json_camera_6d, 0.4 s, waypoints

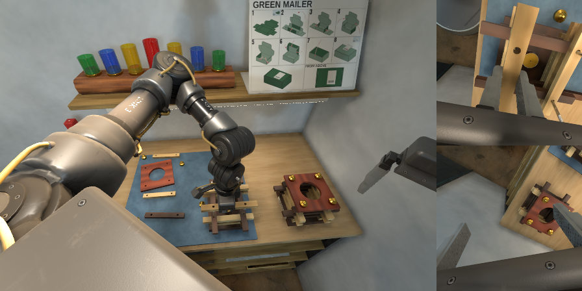R 319 106 307, 0 70 72, -73 -49 47, 110. L 20 206 610, 0 70 72, -8 -71 70, 19. Base. Head 32 46. Camera 762, 0 -70 -72
{"right": {"position": [0.319, 0.106, 0.307], "rotation": [-0.682, 0.525, -0.509, -0.731, -0.491, 0.474], "gripper": 0.110}, "left": {"position": [0.020, 0.206, 0.610], "rotation": [-0.997, 0.058, -0.058, -0.082, -0.713, 0.696], "gripper": 0.019}, "base": [0.000, 0.000, 0.000], "head": [0.555, 0.800]}

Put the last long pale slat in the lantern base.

{"right": {"position": [0.319, 0.106, 0.307], "rotation": [-0.682, 0.525, -0.509, -0.731, -0.490, 0.474], "gripper": 0.110}, "left": {"position": [0.021, 0.213, 0.617], "rotation": [-0.997, 0.060, -0.058, -0.083, -0.713, 0.696], "gripper": 0.011}, "base": [0.000, 0.000, 0.000], "head": [0.554, 0.800]}
